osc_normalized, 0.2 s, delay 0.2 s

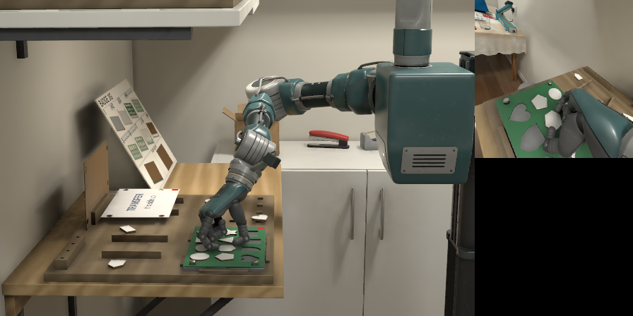R 421 63 27, -13 24 -96, 86 51 0, 19, tips 17 23 107, 17 69 108, 7 45 63, -10 43 56, -22 41 51. Base. Camera 332 1579 571, 4 -97 -23, -100 -4 -1

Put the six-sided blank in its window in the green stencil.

[0.002, 0.001, -0.001, 0.000, 0.000, 0.000, 0.51, -0.001, -0.022, -0.001, -0.003, 0.024, -0.001, 0.000, 0.000, 0.000, 0.000, 0.000, 0.000, 0.000, 0.000, 0.000, 0.000, 0.000, 0.000]
